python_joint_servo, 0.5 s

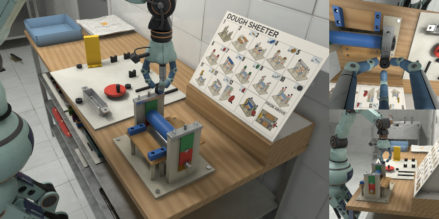R joints 36 24 83 5 67 -103, 436 -307 213, -1 1 -100, 41 91 1, 30, tips 0 -22 146, 20 12 146, -20 11 147. Torso joints 280. Base. Camera 13 -978 660, 46 69 -56, 84 -54 2
arm.servo_j([0.621, 0.427, 1.450, 0.088, 1.169, -1.804])
arm.gripper.move(0.030)
arm.move_thumb(0.000, -0.022, 0.146)
arm.move_index(0.020, 0.012, 0.146)
arm.move_middle(-0.020, 0.011, 0.147)
torso.move(0.280)
base.move(0.000, 0.000, 0.000)

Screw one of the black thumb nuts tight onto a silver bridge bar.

arm.servo_j([0.617, 0.435, 1.460, 0.082, 1.151, -2.866])
arm.gripper.move(0.021)
arm.move_thumb(0.000, -0.018, 0.146)
arm.move_index(0.016, 0.009, 0.146)
arm.move_middle(-0.015, 0.009, 0.147)
